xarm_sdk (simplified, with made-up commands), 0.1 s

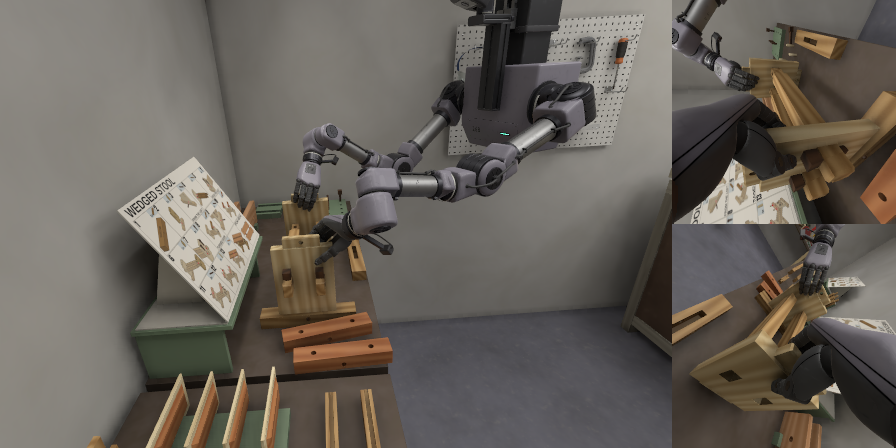R 673 -171 1003, 30 -9 -95, 30 95 1, 18, tips 14 28 125, 22 61 126, 5 62 126, -12 62 121, -30 58 109. L 757 154 991, 66 -26 -70, 36 93 0, 18, tips 14 -29 124, 22 -62 125, 5 -63 125, -12 -63 122, -30 -58 109. Base. Camera 1003 884 1416, -34 -85 -40, -92 40 -5
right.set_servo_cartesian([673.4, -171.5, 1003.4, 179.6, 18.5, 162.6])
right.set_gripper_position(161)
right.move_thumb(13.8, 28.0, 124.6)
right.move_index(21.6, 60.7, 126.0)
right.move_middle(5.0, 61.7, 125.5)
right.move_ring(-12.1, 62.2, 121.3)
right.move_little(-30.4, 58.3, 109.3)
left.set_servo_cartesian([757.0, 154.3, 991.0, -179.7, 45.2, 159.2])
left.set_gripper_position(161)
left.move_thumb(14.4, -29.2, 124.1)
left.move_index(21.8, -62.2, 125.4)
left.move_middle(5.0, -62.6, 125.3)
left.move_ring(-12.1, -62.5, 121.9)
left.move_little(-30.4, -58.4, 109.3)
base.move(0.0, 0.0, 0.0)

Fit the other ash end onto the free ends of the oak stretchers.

right.set_servo_cartesian([672.9, -173.6, 1004.3, 179.1, 18.6, 162.4])
right.set_gripper_position(28)
right.move_thumb(17.5, 60.8, 111.6)
right.move_index(19.7, 40.7, 117.9)
right.move_middle(5.0, 53.7, 121.9)
right.move_ring(-12.1, 57.8, 120.0)
right.move_little(-30.3, 55.8, 109.2)
left.set_servo_cartesian([756.8, 155.1, 990.9, -179.7, 45.2, 159.2])
left.set_gripper_position(28)
left.move_thumb(20.7, -60.5, 111.9)
left.move_index(20.8, -45.4, 119.4)
left.move_middle(5.0, -53.3, 122.0)
left.move_ring(-11.1, -53.7, 118.2)
left.move_little(-32.4, -57.2, 108.7)
base.move(0.0, 0.1, 0.0)
